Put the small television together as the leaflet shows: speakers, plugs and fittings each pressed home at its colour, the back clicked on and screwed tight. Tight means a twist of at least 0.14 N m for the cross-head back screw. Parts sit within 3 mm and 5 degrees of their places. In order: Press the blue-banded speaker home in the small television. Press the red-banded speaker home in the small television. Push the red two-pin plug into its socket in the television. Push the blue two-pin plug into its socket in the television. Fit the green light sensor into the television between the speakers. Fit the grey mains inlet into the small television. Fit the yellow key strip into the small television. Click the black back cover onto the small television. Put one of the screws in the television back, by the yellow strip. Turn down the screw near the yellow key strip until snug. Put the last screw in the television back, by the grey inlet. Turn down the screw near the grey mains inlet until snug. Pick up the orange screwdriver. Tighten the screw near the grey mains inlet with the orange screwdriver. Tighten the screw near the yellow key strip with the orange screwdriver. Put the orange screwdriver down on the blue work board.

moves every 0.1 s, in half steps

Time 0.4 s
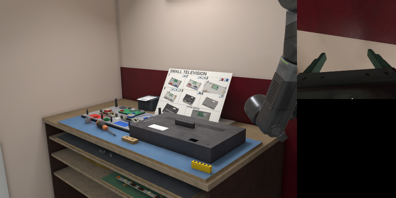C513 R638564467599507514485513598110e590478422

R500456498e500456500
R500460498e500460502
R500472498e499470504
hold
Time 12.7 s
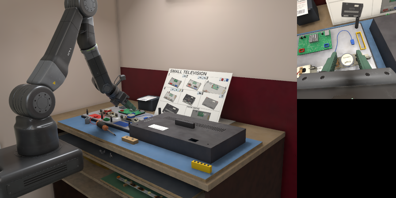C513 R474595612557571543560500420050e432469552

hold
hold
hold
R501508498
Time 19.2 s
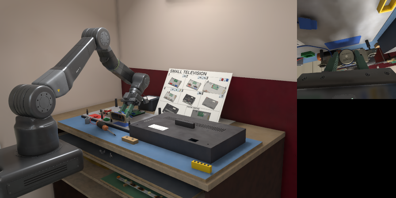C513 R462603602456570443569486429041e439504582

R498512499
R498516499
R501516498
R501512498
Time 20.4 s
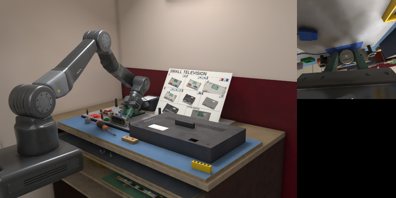C513 R462608602456570443569486429041e440506583

hold
hold
R500500497500500500510
R500500497500500500507
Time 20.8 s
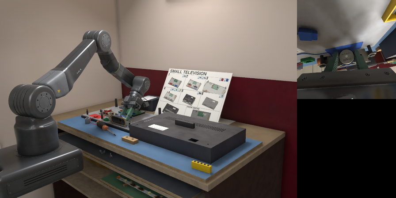C513 R462608602456570443569486429041e440506583

hold
hold
hold
R502488501502500501500
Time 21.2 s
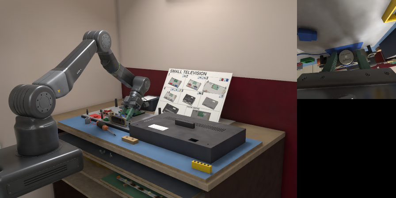C513 R462608602456570443569486429048e440507583

R505474504503500502500
R503458502511500508500
R497450498516500515500
R485462484513500512500
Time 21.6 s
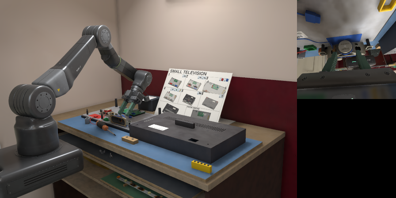C513 R462599603451571449570497429048e440501579

R475482474507500508500
R475494474
R480500480
R488506489
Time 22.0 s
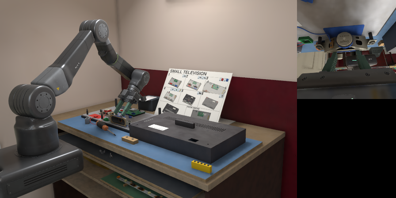C513 R457598598450571450570500429048e439495576

R495514496
R498522499
R500530497
R500536497
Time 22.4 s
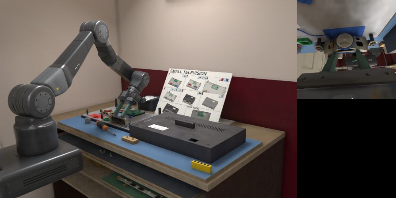C513 R457600598449570450570500429048e439497577

R498540499
R498542499
hold
R503502502500500500500
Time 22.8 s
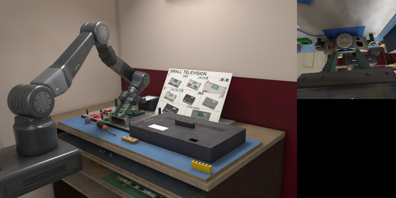C513 R457600598448569449570500429048e440498578

hold
R500504500
hold
hold
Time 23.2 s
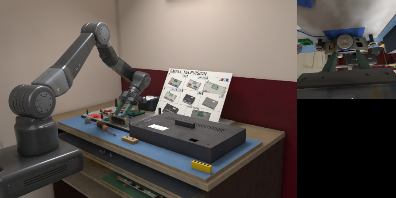C513 R458600598448569449570500429048e440498578

R498500496
R500498497
R500496497
R498492499501500498500
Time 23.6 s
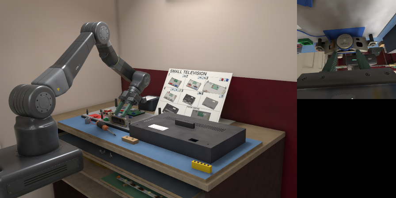C513 R457600598448569449570500429048e440498577

R502488504502500497500
R513490512502500497500
R523496520504502498500
R523512520
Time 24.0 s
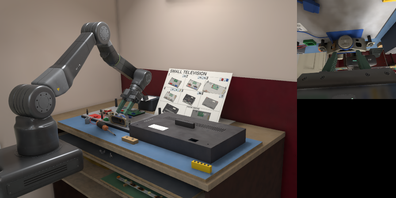C513 R461598602449571451570500428048e440498577

R516528515500500500500
R504538505
R495538496
R493528492
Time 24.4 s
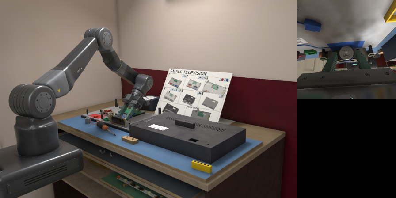C513 R462606603449571451570500428048e442504580

R495518494
hold
hold
R501498498501500498460
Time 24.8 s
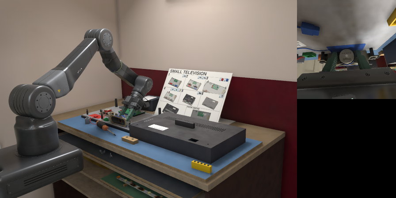C513 R461608602449571451570500428048e442505581

R501500498501500498460
R500500497500500500460
hold
hold
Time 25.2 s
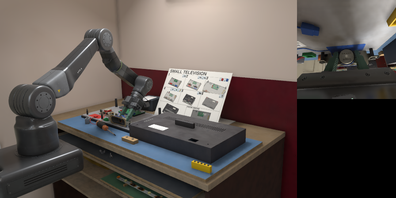C513 R461608602450571451570500429041e442505581

R500498497500500500490
R500498497500500500490
R500498497500500500490
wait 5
R500496497
R500494497
hold
hold
hold
R500496497
hold
R500498497500500500510
R500498497500500500507
hold
hold
hold
hold
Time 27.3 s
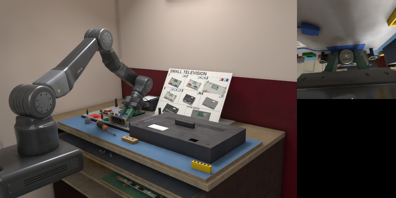C513 R461608602450571451570500429041e442505581

hold
hold
R500498500
R503494502
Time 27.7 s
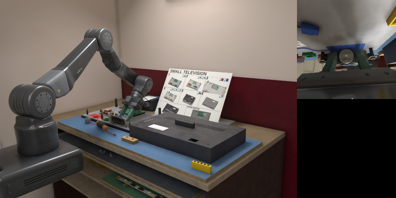C513 R461608602450571451570500429048e442505581

R506488505
R513474510
R516460515
R513448512
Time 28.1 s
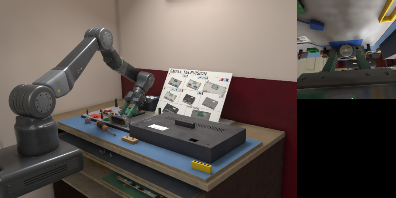C513 R464601605450571451570500429048e442504580

R507444508
R503454502
R501468498
R500484497
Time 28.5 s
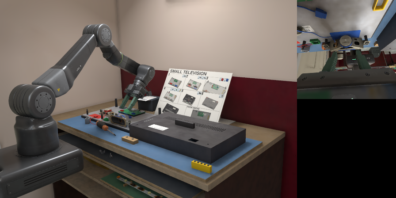C513 R465593606450571451570500429048e442500578

hold
hold
B500501500
B502510500
B505524500
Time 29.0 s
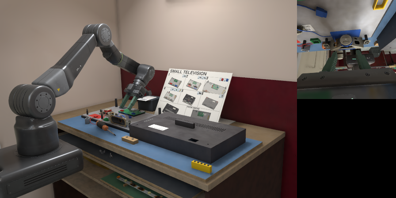C513 R465593606450571451570500428048e441500579

B507535500
B507537500
B506529500
B503514500
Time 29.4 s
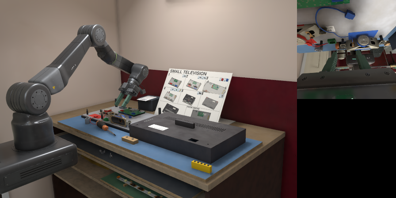C513 R456593620450571450570499429048e432500591

hold
hold
hold
hold
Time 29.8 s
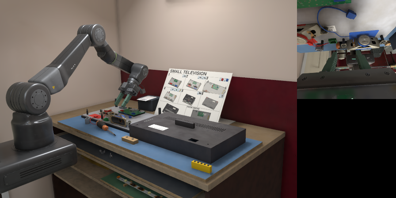C513 R456593619450571451570500428048e432500592

hold
hold
hold
R497492500506492505500
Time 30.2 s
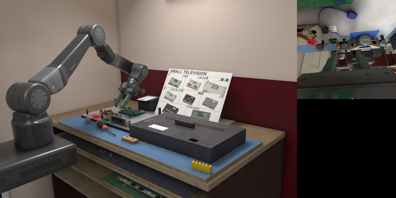C513 R456593620450571451570500429048e432500592

R494486505517482510500
R488482513529466522500
R484482518537454530500
R482486521544446535500
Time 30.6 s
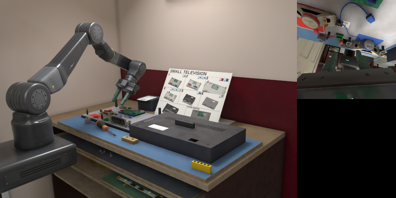C513 R453589623450573453584528454048e430497591

R482488521547440538500
R480492523546438539500
R479494524546440539500
R479498522546440539500
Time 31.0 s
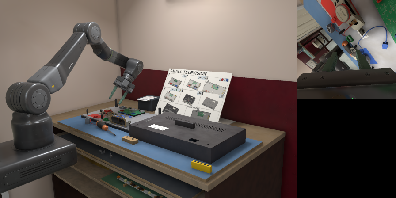C513 R449588629449574456579560509048e428497593

R480498520546438539500
R479498522546438539500
R480500523547438538500
R480502523547438538500
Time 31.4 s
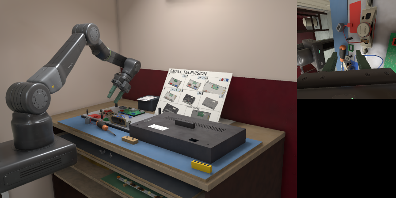C513 R445588634448574457543566562048e426498594

R479502522547440538500
R480504520547440538500
R480504520547438538500
R479506522547438538500
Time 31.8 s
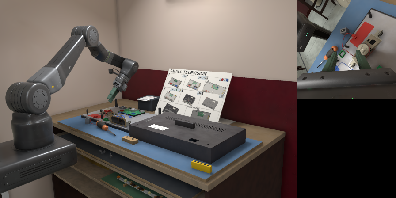C513 R441589639447574458497548588048e424500597

R479510522547440538500
R482516521544444538500
R484520518539448534500
R488518513528462526500
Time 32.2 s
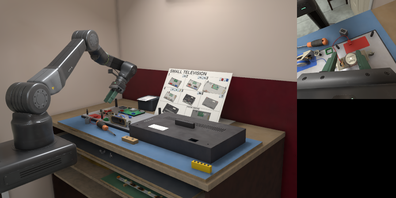C513 R436593644444572458447508585048e423505600

R491514506517476518500
R494506501508490509500
R498502499503498502500
hold
hold
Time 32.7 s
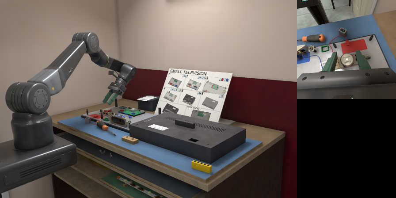C513 R435595645443570458441500581048e423508601

R501510496
R501522496
R501534496
R500538497
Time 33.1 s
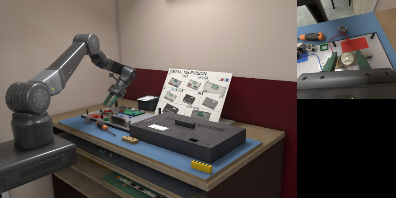C513 R436599645443570458441500581048e424510602

R498532496
R500520497501498498500
R500508497
R500504497
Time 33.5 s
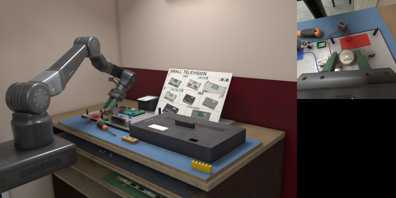C513 R435604645444571458440500580048e424513604

hold
R500500497502500501460
R500500497502500501460
R500500497500502500460
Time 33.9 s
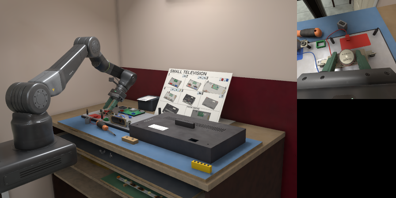C513 R435605645443571458441500580046e424513604

hold
R500500497500500500490
R500500497500500500490
R500500497500500500490
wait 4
R500472497504500498500
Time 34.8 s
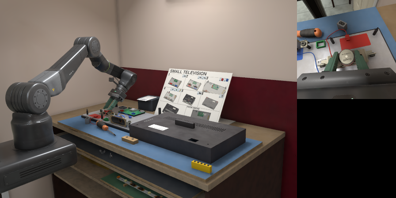C513 R435604644443571458441500581041e424513604

R500442497505502496500
R493412502503510490500
R487398508498518483500
R479384514494528475500
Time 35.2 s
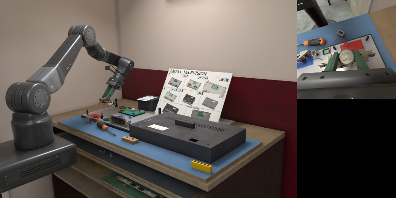C513 R434588646446576463447503585041e420500598

R477376518492536471500
R474370521490546467500
R476370522490556467500
R483376522488566469500
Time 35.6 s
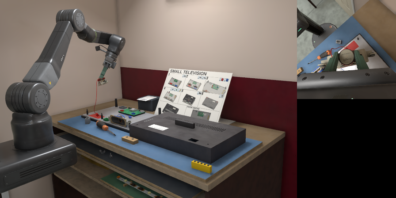C513 R428558651456587476488520597041e411482588

R492388524486576469500
R503406522482584474500
R513428520480590477500
R528458513474596481500
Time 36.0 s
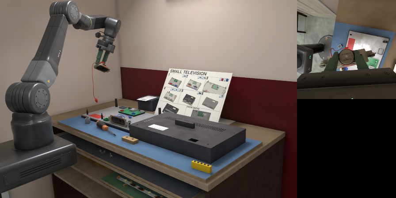C513 R430539656463592490552530580041e407474581

R537486508469602484500
R542502501467602488500
R540504497467600490500
R534502495469598492500
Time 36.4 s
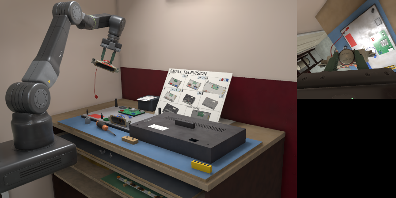C513 R438540657465594494593535513041e410475581

R528500493469594492500
R520498493470586493500
R513498492475580494500
R507504490475572494500
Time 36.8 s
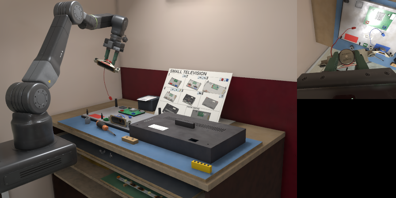C513 R442540656467594496582526449041e412475580

R504514488475562496500
R502540491473548500500
R498564489470536503500
R488586489471520506500
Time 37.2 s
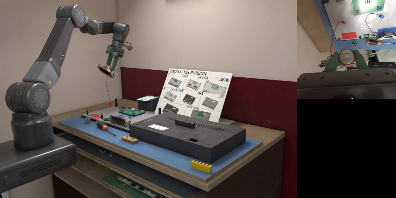C513 R442551654465593487560512421041e413478583

R479598484473504510500
R464608478472494511500
R449614472468490513500
R438616466466488512500
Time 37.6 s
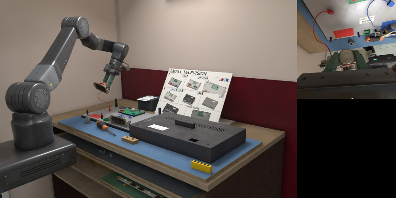C513 R433575650458584465563498422041e414490593

R438612466469488512500
R444602468473490510500
R455592474477492508500
R473574482484494505500
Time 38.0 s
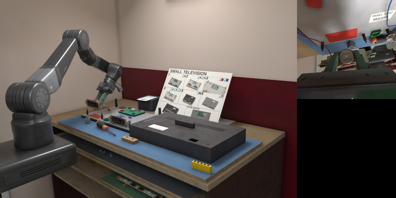C513 R422597644457572446568487428041e411504604

R489554492489498504500
R498528496
hold
hold
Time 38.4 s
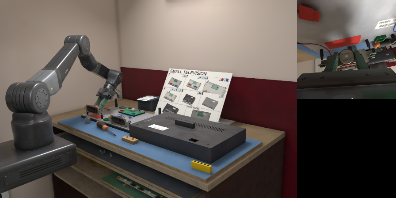C513 R422603643456570444569486429041e411511607

hold
R500498497
hold
R500500497
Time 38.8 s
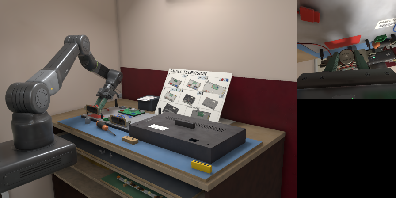C513 R421603643456570444569486429041e411511607

R501504498
R500510500501498498500
R500516500
R500518497
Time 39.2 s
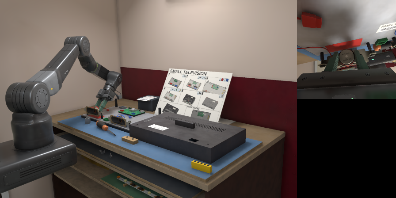C513 R421606644457570443569486429041e411512608

R500516497
R500510497
hold
hold
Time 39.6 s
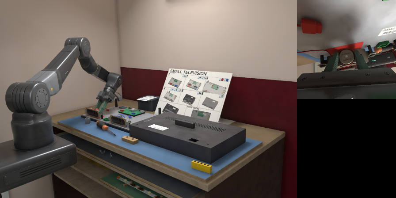C513 R421608644457570444569486429041e411513608

hold
R500500497500500500510
R500500497500500500507
hold
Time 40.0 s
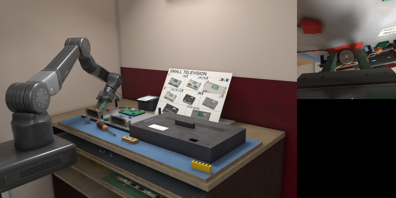C513 R421608644457570444569486429050e411514608

hold
R500496500
R503484502
R506470505505500504500
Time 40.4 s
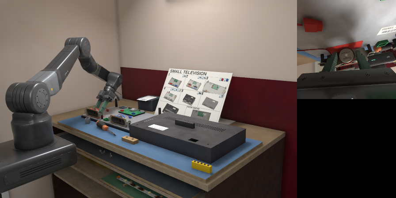C513 R422606644456570444570487429048e411513608

R504454501512502511500
R495450494514502515500
R482466481512500511500
R473486472508498506500
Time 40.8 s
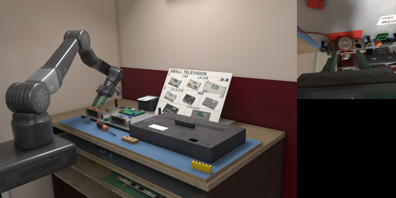C513 R421598643450571450570498428048e412505604

R475496474
R482500481
R492508491
R498514496
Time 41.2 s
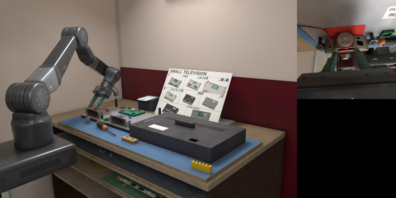C513 R417599639450571451570500429048e411501602

R501524496
R501530496
R500536497
R500540497
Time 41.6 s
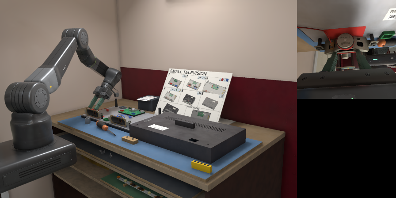C513 R417600639449570450570500429048e411503603

hold
hold
R500528497
R500516497
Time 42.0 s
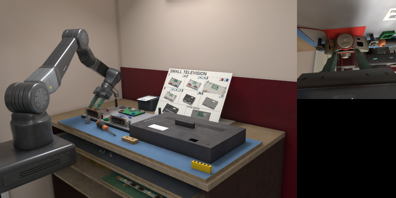C513 R417600639449570450570500429048e411504604

R506500502
R513488510
R524490521
R528504526
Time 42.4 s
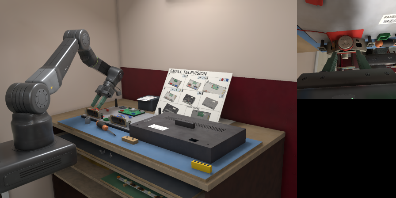C513 R420599642450571450570500429048e412504603

R518530516
R504544501
R498538493
R496524492
